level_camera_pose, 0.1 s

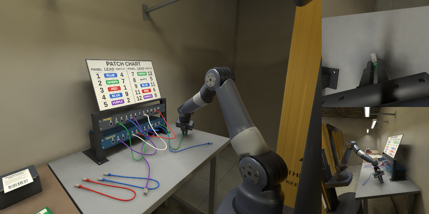R 153 432 1053, 8 86 50, 92 14 -38, 10. Base. Camera 1298, -1 22 97, 100 3 0
R538608513508586550592514462010 B500500500

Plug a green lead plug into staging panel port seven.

R538603513507586550592514463000
